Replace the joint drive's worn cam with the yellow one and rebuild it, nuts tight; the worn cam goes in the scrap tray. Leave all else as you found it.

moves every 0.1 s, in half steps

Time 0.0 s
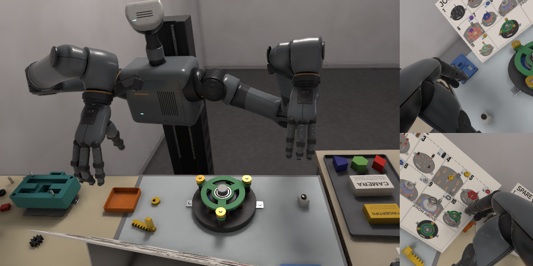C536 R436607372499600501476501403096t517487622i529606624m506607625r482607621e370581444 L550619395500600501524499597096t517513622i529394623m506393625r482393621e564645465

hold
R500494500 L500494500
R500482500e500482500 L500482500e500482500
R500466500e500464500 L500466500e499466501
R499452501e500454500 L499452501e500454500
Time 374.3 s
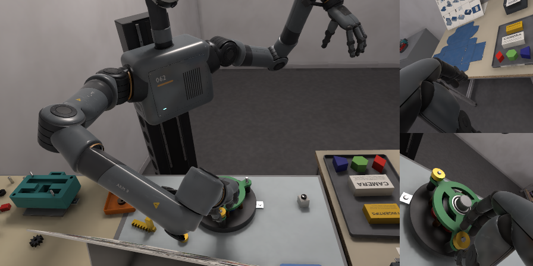C536 R498650367500600500539500592032t514522622i526571624m506571624r487542558e415582375 L609599489499600500444499583096t517513622i529394623m506393625r482393621e567625547

Ri500503501r500499506
Rr500499505
Rm500501500r500499505
hold
hold
Rt501502500i500498500m500498500
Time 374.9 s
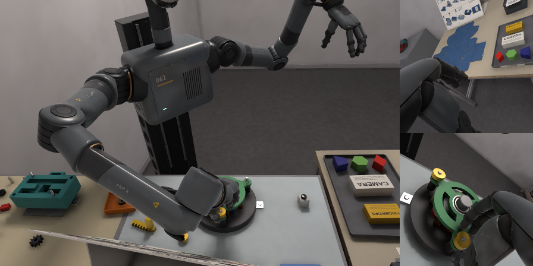C536 R498650367500600500539500592036t516520623i526573625m506573625r487540566e415582375 L609599489499600500445499583096t517513622i529394623m506393625r482393621e567625547

R497500500500502500500t501507500i499493500m500492500
R497502500500506500500t500511500i500495500m500490500
R497502500500510500500t500506500i499495500m500495500
R497500500500520500500t500503500i500495500m500496500
R499500501500536500500t501506498i500495499m500496498
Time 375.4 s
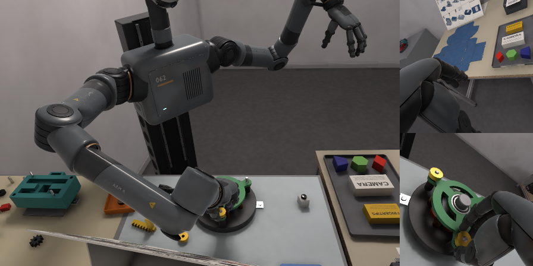C536 R498650367500600500547500588022t516527624i525566625m506565625r487540566e412582375 L609599489499600500445499583096t517513622i529394623m506393625r482393621e567625547

R497500500500566500500t503523492i499488496m500488494r500500498e444480513
R496500498501592499500t506537484i499482493m500482491r500500497
R496498498500604497500t506535484
R497496497500600497500t509535484i499482493m500481491r500500497
R499496496500564497500t511533486i499483494m500480491r500500497
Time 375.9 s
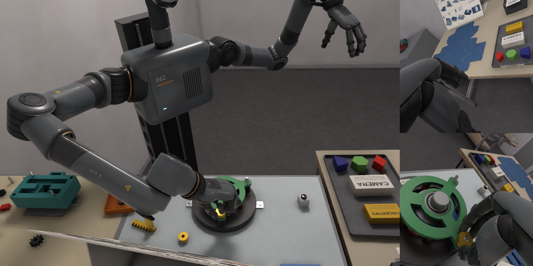C536 R497650367499600500595501530016t511531622i525563624m506565624r487540563e396575381 L609599489499600500445499583096t517513622i529394623m506393625r482393621e567625547

R500496494500526497500t512530488i499485495m500480492
Rt513527490i499487496m500484494r500500497
Rt513523492i499490497m500486495
Rt510516495i499493498m500490496
Rt502506499i500497499m500496499r500500501
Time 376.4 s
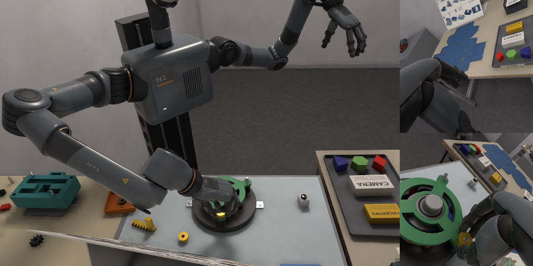C536 R497650368500600500598500520018t513530623i525564624m506566625r487540559e395574382 L609599489499600500445499583096t517513622i529394623m506393625r482393621e567625547

R500496494499500501500t498500500i500500499m500500499r500500502
R500496494499496501500t498499500i500501500m500501500
R499498493499492499500t499499500i500501500
R499498496499480499500t499498500i500501500m500501500
R499500496499464501500t501494500i500504500m500505500r500500501
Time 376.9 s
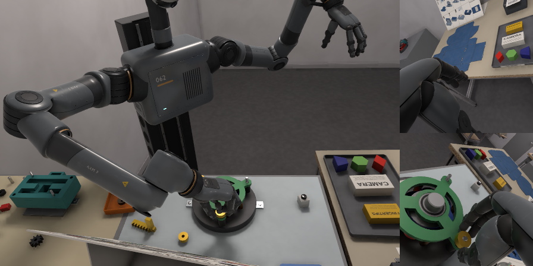C536 R497650367500600500595500531024t510528623i525568625m506568625r487540561e395575381 L609599489499600500445499583096t517513622i529394623m506393625r482393621e567625547

R500502497500434503500t503492500i501508499m500508499r500500503
R501502499500408503500t505494500i501508499m500505499r500500504e563528474
R501500501500394500500t504497501i500505500m500501500r500500504
R503500503500390500500t503499501i500499501m500499500
R503500503499390501500
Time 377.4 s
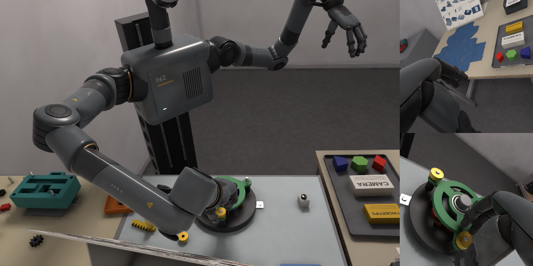C536 R497650367501600500535500593037t516520624i526575625m506573625r487540566e412582375 L609599488499600500445499583096t517513622i529394623m506393625r482393621e567625547

R503500503497390503500r500500501e605504496
R503498503497392503500t501500500
R501498501498398504500
R500500503500436503500
R500500500499476501500
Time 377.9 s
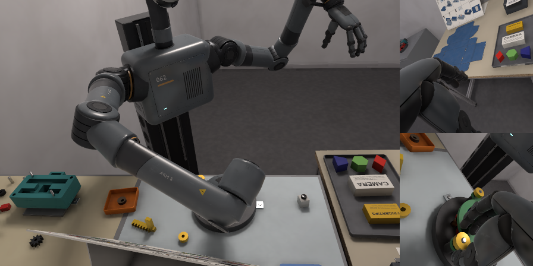C536 R498650367500600501459499591036t517520624i526573625m506573625r487540567e434583376 L609599489499600500445499583096t517513622i529394623m506393625r482393621e567625547

hold
hold
Rt500503500i500496500m500497500
R500500500500502500500t500509500i499494500m500492500
R499500499500506500500t500508500i499494500m500490500
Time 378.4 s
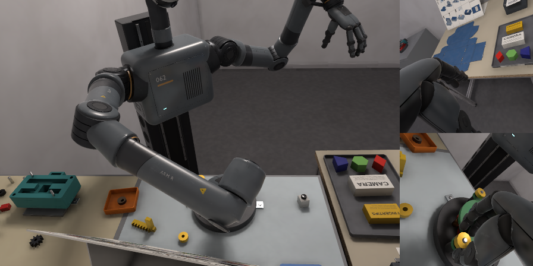C536 R497650367500600500459500591026t517525624i525569625m506568625r487540567e434583376 L609599489499600500445499583096t517513622i529394623m506393625r482393621e567625547

R499500499500510500500i499494500m500495500
R499500499500522500500t500501500i500498500m500500499
R499500499500536500500t501511497i500495498m500497498r500500499
R499500499500564500500t503523492i499490496m500490496r500500497
R499500499501592499500t504530488i499486495m500486494
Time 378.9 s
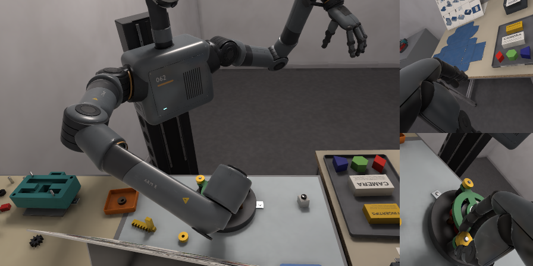C536 R497650366499600499497501600018t515530623i525564624m506565624r487540565e428583375 L609599489499600500445499583096t517513622i529394623m506393625r482393621e567625547

R499498499501604499500t505532486i499484494m500484493r500500497e408490501
R499498499501598499500t507534485i499483494m500482492r500500497
R503496497500564497500t511532485r500500497
Rt514531486i499486495r500500497
Rt516528489i499489496m500482492r500500497
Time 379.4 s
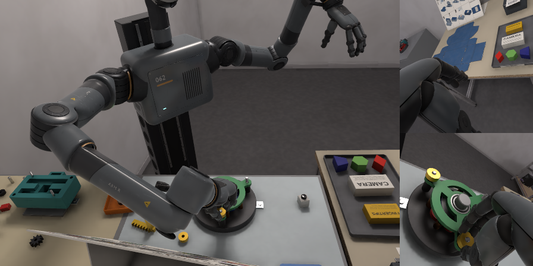C536 R497650367499600500551500586016t508531622i525562623m506566624r487540560e411582376 L609598489499600500445499583096t517513622i529394623m506393625r482393621e567625547

Rt516525491i499490497m500484493
Rt512518495i499493498m500488496
R503498494t503507499i500497499m500496499r500500501
Rt498500499i500499499m500501500
Rt498500500i500500499m500501500
Rt499499500i500501500m500501500
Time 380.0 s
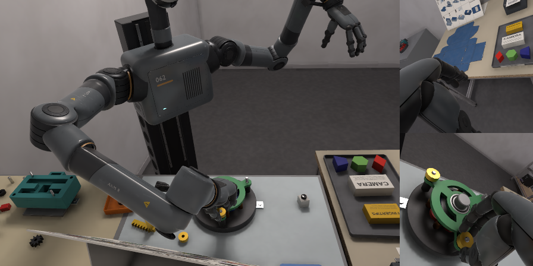C536 R497650367500600500552500586020t508529622i525564624m506569625r487540560e410581376 L609598489499600500445499583096t517513622i529394623m506393625r482393621e567625547

Rt500498500i500501500m500502500
Rt501493499i500505500m500505499r500500501
R500500497500500500500t505492500i501508500m500506499r500500504
Rt506493501i501509500m500503500r500500505
Rt506497502i500505501r500500505
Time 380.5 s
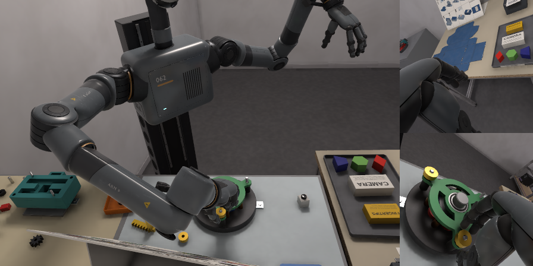C536 R497650366500600500552500585036t512522622i526574624m506574624r487540563e411581376 L609599489499600500445499583096t517513622i529394623m506393625r482393621e567625547

Rt504499501i500499500
Rm500499500
Ri500498500
Rt501500500
hold
Rt501502500i500498500m500497500
R501500501t500508500i499492500m500492500
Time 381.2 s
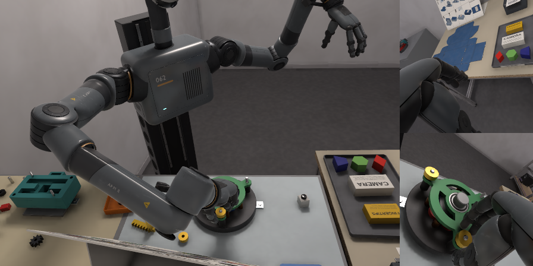C536 R497650366500600500552500585033t517522623i526572625m506571625r487540566e410581376 L609599489499600500445499583096t517513622i529394623m506393625r482393621e567625547

R501500501500502500500t500502500i500497500m500498500
R500500503500506500500t501511498i500495499m500495498r500500499
R500498503500510500500t502526491i499488496m500488495r500500497
R500498503500520500500t505539483i498480493m500481492
R500498503500536500500t505538481i498481493m500482492r500500497
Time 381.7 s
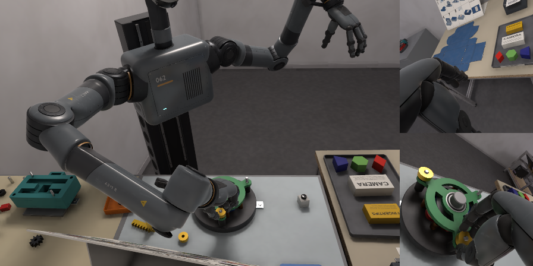C536 R497650367499600500562500578017t516531622i525565623m506565623r487540563e408581376 L609599488499600500445499583096t517513622i529394623m506393625r482393621e567625547

R500498503499566499500i498481493m500482492r500500497
R500498500500592497500m500481492
R501496499500600497500t510537482r500500497e442460529
R502496496500598497500t514534484i499486495m500481492
R502496493500566497500t518532486i499488496m500482492r500501497
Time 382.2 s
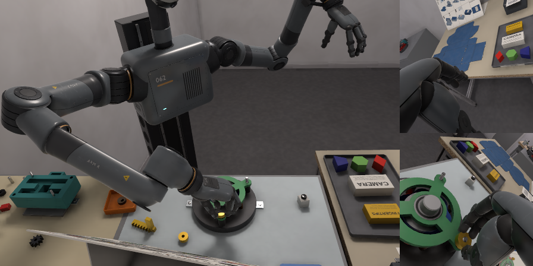C536 R498650367500600500599500511015t507533621i525564623m506564624r487540559e395573382 L609599489499600500444499583096t517513622i529394623m506393625r482393621e567625547

R500500497501528499500t518527489i499488496m500486494
Rt518524491i499489497m500489495r500501498
R497508503t506517494i499489497m500490497r500501499
Rt504516494i499491498m500492497r500501499
Rt504511497i500494499m500496499r500500501
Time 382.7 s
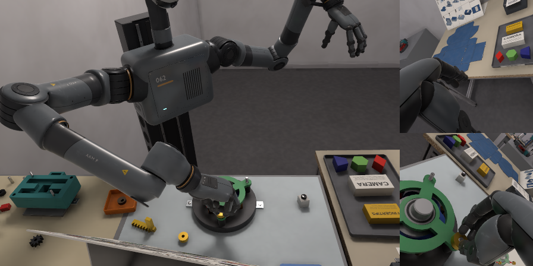C536 R498648366501600500600499504006t515538621i525561623m506560623r487542557e394571383 L609599489499600500445499583096t517513622i529394623m506393625r482393621e567625547

R496508504501498501500t503497501i500504501m500505501r500499505
R496508504501494501500t502485502i501511501m500512501
R498510504500490503500t502482502i501512501m500513501r500499506
R498510504500480503500t502479503i501512501m500509501r500500506
R499508501500468503500t502483502i500504501r500500504
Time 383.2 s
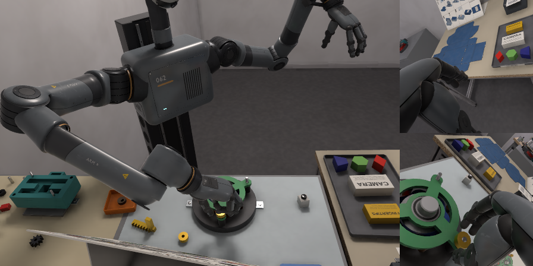C536 R497649367500600500599500515037t517520623i526574625m506573624r487540565e394572382 L609599489499600500445499583096t517513622i529394623m506393625r482393621e567625547

R499502499499444501500t500496500i500501500
R500502500499420501500t500502500i500499500
R500502500501408501500t499504500
R503500500501406501500e573520476
R503500500499404501500
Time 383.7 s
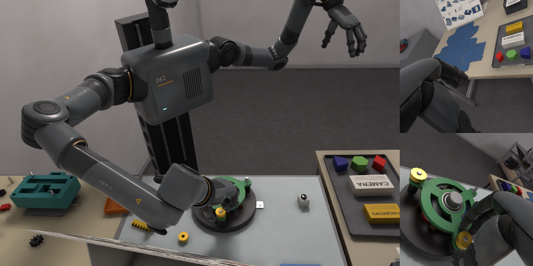C536 R497650367500600500561499579037t517520624i526573625m506573625r487541566e405580377 L609599488499600500445499583096t517513622i529394623m506393625r482393621e567625547

R503498503499404501500t500501500
R500500503499406501500
R501500501497406503500
R501500501497404503500
R501500501497406503500
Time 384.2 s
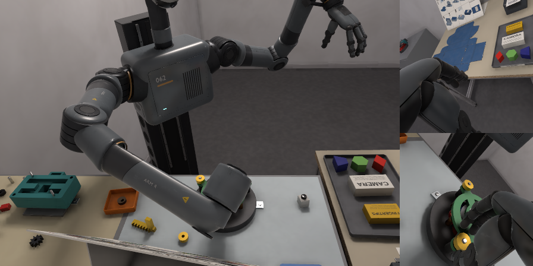C536 R498650367501600501477500597036t517520624i526573625m506573625r487541566e427583375 L609599489499600500445499583096t517513622i529394623m506393625r482393621e567625547

R500500500498436504500
R500500500498474504500
R497500500
hold
Rt500502500i500498500m500498500
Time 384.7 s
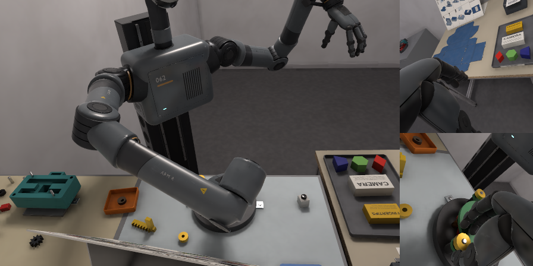C536 R497649367500600500458499591036t517520624i526573625m506573625r487541566e434583376 L609599489499600500445499583096t517513622i529394623m506393625r482393621e567625547

Rt500507500i499492500m500493500
R500500497499502499500i499494500m500494500
R499500496499504499500t501515497i499493499m500493498r500500499
R497502497500508500500t503528490i499488496m500488495r500500497
R499502499501520501500t505540481i499481493m500483492
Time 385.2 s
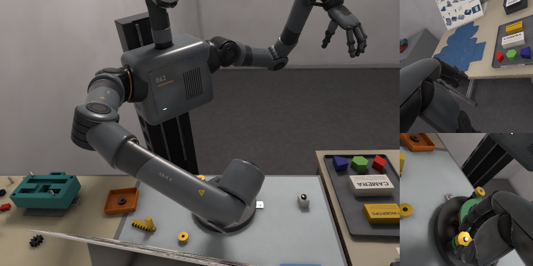C536 R498650366500600500463500593018t516530623i525564624m506564623r487541564e433583376 L609599488499600500445499583096t517513622i529394623m506393625r482393621e567625547

R497500500501532501500r500500497
R497500500500560500500t506538481i498480493m500482492r500500497e455494495
R499498501500588497500t508537482m500481492
R500498500500602497500t511536483i499482493m500481492r500500497
R501498499501604499500t514533485i499486495m500483493
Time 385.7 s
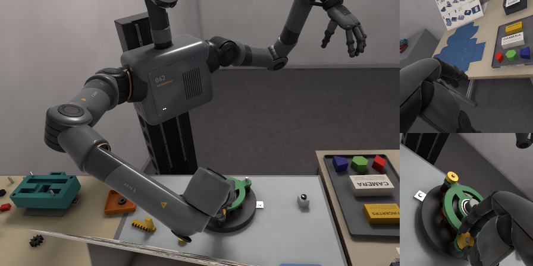C536 R497650366499600500530500595015t506532621i525563624m506565624r487541560e419583375 L608598489499600500445499583096t517513622i529394623m506393625r482393621e567625547

R504498496501574499500t518528489i499489496m500485494r500501497
Rt518523492i499490497m500489496
R500500494500508497500t516520493i499492497m500490496r500501498
Rt513519494i499493498r500501498
Rt507515495i499494498m500490496r500501499
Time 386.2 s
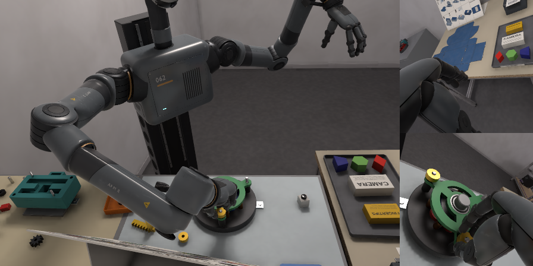C536 R497650367500600501551500586017t520532622i525563624m506567624r486542556e411582376 L609598489499600500445499583096t517513622i529394623m506393625r482393621e567625547

Rt498505499i500498500m500495499
Rt494499500i500501500m500500501r500499501
Rt494498500i500501500m500501500
Rt496498500i500502500m500501500
Rt498497500i500502500m500502499
Rt499495500i500504500m500504500r500500501
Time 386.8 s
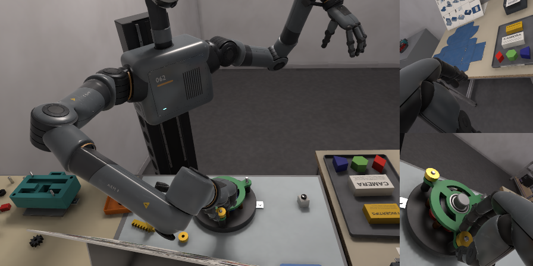C536 R497650366500600501552499586023t514528623i525567624m506569625r487542557e410582376 L609599489499600500445499583096t517513622i529394623m506393625r482393621e567625547

Rt501492500i501508500m500507499r500499505
Rt502493501i501508500m500504500r500499505
Rt503496501i500505500m500501500r500499506
Ri500499500m500498500r500500505
hold
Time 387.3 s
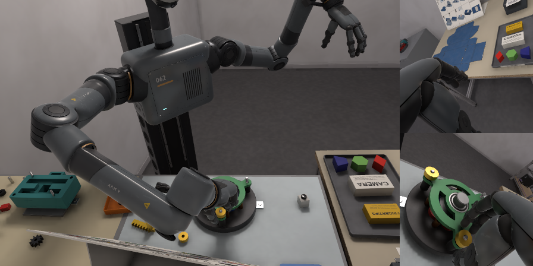C536 R497650366500600500552500586038t516520624i526575624m506574625r487540565e411582376 L609599489499600500445499583096t517513622i529394623m506393625r482393621e567625547

Rr500500502
hold
hold
R500478500t500498500i500502500m500502500
R499460501500492500500
R492458500499464501500
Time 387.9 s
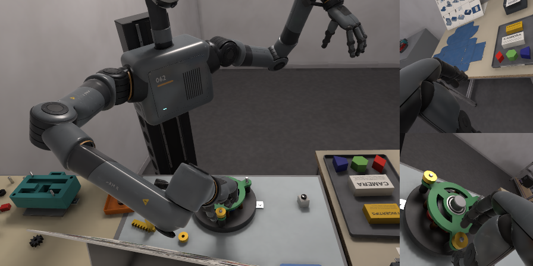C536 R497646366500600500550500587039t516519624i526574624m506574624r487540566e411580376 L609599489499600500445499583096t517513622i529394623m506393625r482393621e567625547

R480468496499432501500
R462484491499410501500
R447496487499400501500e543492499
R438500483499396501500e534486501
R437500485500394503500
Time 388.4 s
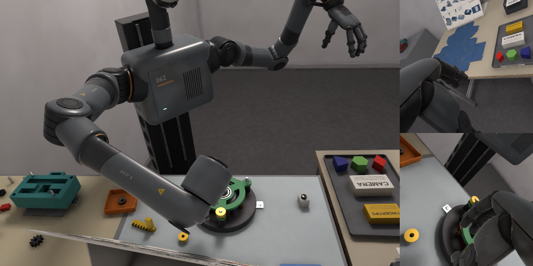C536 R486641363501600500472501596040t516519624i526575624m506575624r487540566e420578376 L609599489499600500445499583096t517513622i529394623m506393625r482393621e567625547

R437502485498394504500
R441508484497396503500e500464508
R451532485497402503500e497466508
R461556490498414504500e496486504
R475564493500438503500e499506499
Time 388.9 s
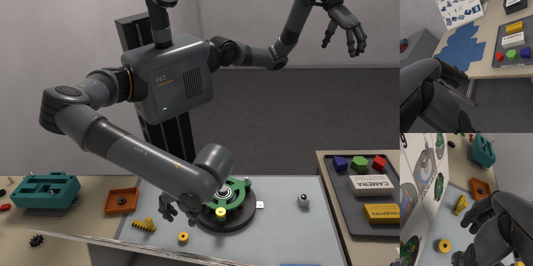C536 R472648359501600500407501538040t516518624i526575624m506575624r487540566e420572377 L609599489499600500445499583096t517513622i529394623m506393625r482393621e567625547

R489556497500464503500e506510497
R497534500499484501500
R500512500
hold
hold
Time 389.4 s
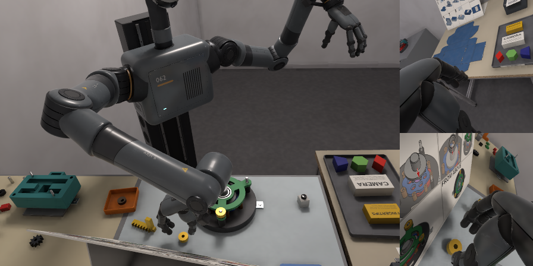C536 R471656358500600500402500521040t516519624i526575624m506575624r487540566e421574377 L609599489499600500445499583096t517513622i529394623m506393625r482393621e567625547

R501516501
R503534503
R503542503
R501538501
R500522500
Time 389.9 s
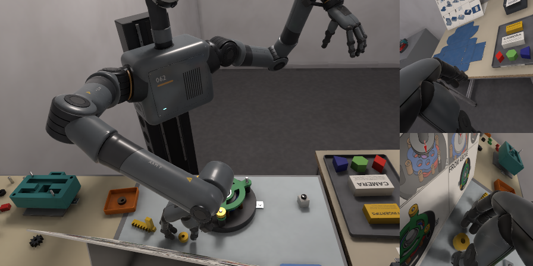C536 R471663359500600500402500522040t516518624i526575624m506575624r487540566e423578376 L609599489499600500445499583096t517513622i529394623m506393625r482393621e567625547

hold
hold
hold
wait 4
Rt500506500i500495500m500495500
Ri499489500m500489500
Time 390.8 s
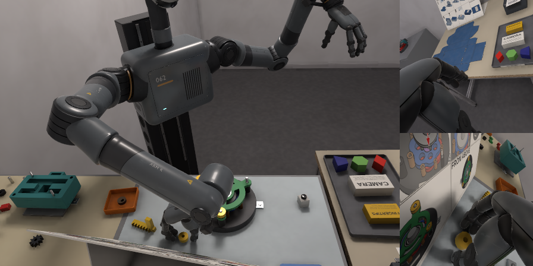C536 R471664359500600500402500522035t516521624i526572624m506572624r487540566e423578376 L609599489499600500445499583096t517513622i529394623m506393625r482393621e567625547

Rt500506500
Rt500505500i500495500m500495500
Rt500505500i500498500m500498500
Rt500500499i500499500
Rt501510497i500494499m500494498r500500499
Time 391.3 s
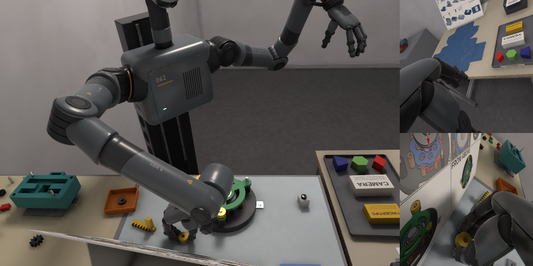C536 R471664359500600500402500522022t517526623i525565625m506565625r487540566e423578376 L609599489499600500445499583096t517513622i529394623m506393625r482393621e567625547

Rt502520494i499489497m500490496r500500497
Rt503524492i499488496m500489495
Rt502522493m500489496r500500497
Rt502519494m500490496r500500497
Rt502517495i499490497m500491497r500500497
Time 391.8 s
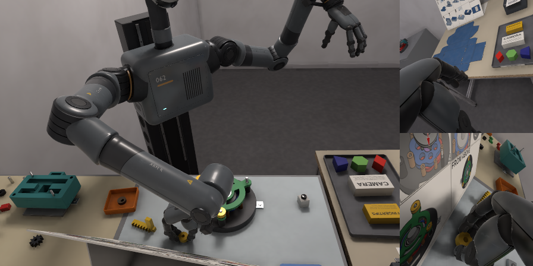C536 R471664359500600500402500522018t516528623i525563624m506563624r487540562e423578376 L609599489499600500445499583096t517513622i529394623m506393625r482393621e567625547

R500492500t502515496i499492498m500493497r500500497
R501484501t501512497i500494498m500494498r500500497
R500478503t501509498i500495498m500495498
R499476501t501508499i500495499m500496499r500501498
R499480499t501507499i500496499
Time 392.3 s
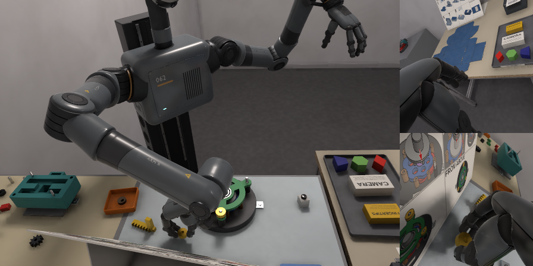C536 R471660359500600499402500522019t517527624i525563624m506563625r487541558e422576376 L609599489499600500445499583096t517513622i529394623m506393625r482393621e567625547

Rr500501499
Rt501506499i500497499m500497499r500501499
Rt500504499i500498500m500498499r500501500
Rt500503499m500499499r500500502
R500484500500498500500t500502499i500499499r500499503
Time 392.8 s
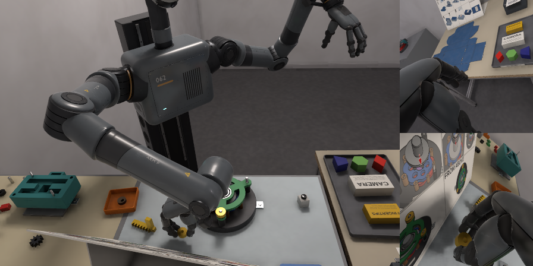C536 R471659359500600500402500522020t517527624i525563625m506563624r487542558e422576376 L609599489499600500445499583096t517513622i529394623m506393625r482393621e567625547

R501456501500492500500m500499500r500499504
R507432507500476500500t500504499i500498499
R516420515500454500500t501509498i500496499m500496499
R534432525500432500500t501514496i499493498m500493497r500500499
R554462540499412501500t502518495i499491498m500491496r500501497e519458515
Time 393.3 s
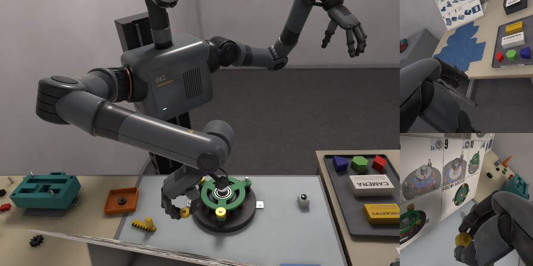C536 R477642363501600500402501481019t517528623i525563624m506563624r487541561e420567379 L609599489499600500445499583096t517513622i529394623m506393625r482393621e567625547

R565486546499400501500t502516496e526466514
R567496549499396501500m500492497r500501497e522472512
R567498549499396501500t501514496m500493497e512478510
R565498549500396500500t501512497i500493498m500494498r500501498e507480510
R565498549500396500500t501510498i500495498m500495498
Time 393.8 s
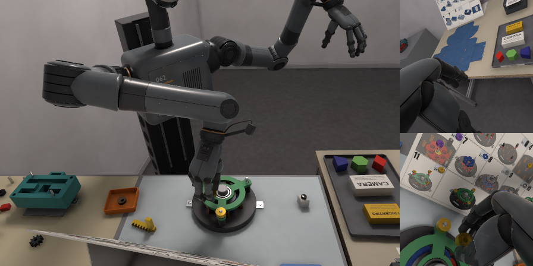C536 R495641376500600500461500408018t516528623i525563625m506563624r486543557e425560382 L609599489499600500445499583096t517513622i529394623m506393625r482393621e567625547

R566498548499398499500t501508498m500496498
R566500548499398499500t501507499i500496499m500496499
R567498549500396500500
R566498548501396499500t501509498e480504499
R563498545501400499500t501508498
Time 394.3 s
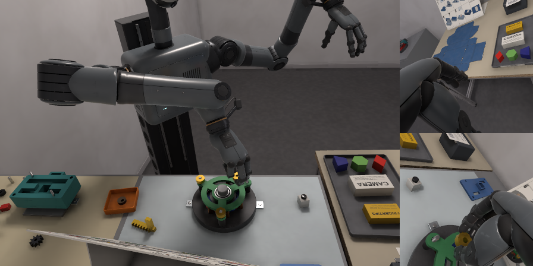C536 R512641390499600500554500416019t517527624i525563625m506563625r486543556e422559383 L609599489499600500445499583096t517513622i529394623m506393625r482393621e567625547

R548504534500414497500t500506498i500497499m500497498
R529516520500432497500t500504499m500498499r500499501
R513516505502458496500t500504499i500498499r500499502
R503510497503482497500t501508499i500496499m500497499
Rt501512498i500494499m500495498
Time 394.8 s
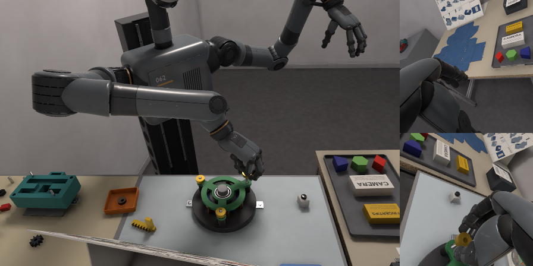C536 R518644394500600500585500447019t516527623i525563624m506563624r487542558e418563381 L609599488499600500445499583096t517513622i529394623m506393625r482393621e567625547

R500500500t501513497m500494498r500501499
Rt501511497
R500504500t501506499i500496499m500496499
R497512500t501504499i500497499m500497499
R497514500t500503499m500498499r500499501
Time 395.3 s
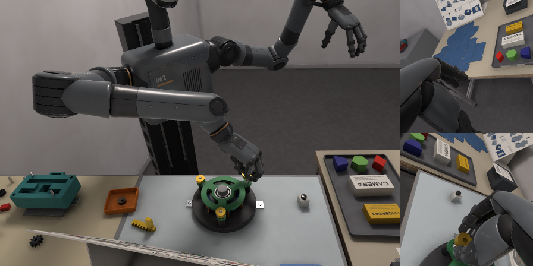C536 R518646394500600500585500447020t517527624i525563625m506563625r486543557e418564380 L609599489499600500445499583096t517513622i529394623m506393625r482393621e567625547

Rt500502499i500498499r500499502
R500502500i500499499m500499499r500499503
Rt501505499i500498499m500498499r500499503
Rt501509498i500497499m500497499r500499501
R500504500t502516496i499493498m500493497
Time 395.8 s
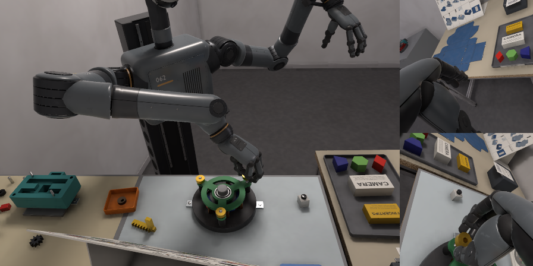C536 R518647394500600500585500447019t517527623i525563624m506563624r487541560e418564380 L609599489499600500445499583096t517513622i529394623m506393625r482393621e567625547

R500512500t502523493i499489497m500490496r500501498
R500514500500508500500r500501498
R501508501500522500500t502521494m500490496r500501498
R501502501500550500500t502519494r500501498e544486506
R501500501501584501500t502517495i499491497m500492497
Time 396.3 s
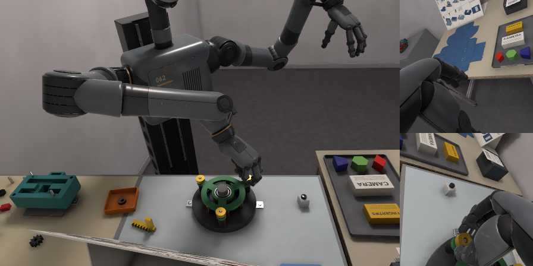C536 R518649394500600501567500426018t516528623i525562624m506563624r486543557e424564380 L609598488499600500445499583096t517513622i529394623m506393625r482393621e567625547

R501500501501606501500t502514497i500493498m500493498
R501500501500610500500t502512497i500494498m500494498r500500499
R500500503500612500500t503510498i500495499m500494498e598510524
R500500503501612501500t503509498i500496499m500495498
R501502504501612501500t502507498
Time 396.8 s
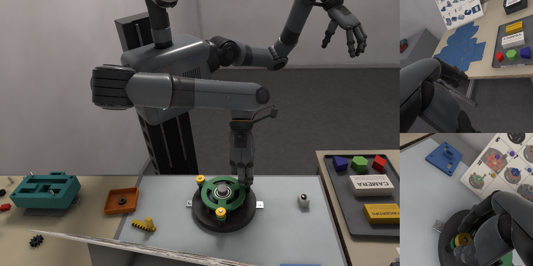C536 R518649394501600500471500404019t516528623i525563625m506563625r486543556e448565385 L609599489499600500445499583096t517513622i529394623m506393625r482393621e567625547

R501502504501612501500t501506499i500496499m500496499e568528524
R501502504501612501500e561512531
R501502504503612500500t501507498i500494498m500495498e548508529
R501502504503614500500e536510521
R503502503501614499500i500495499
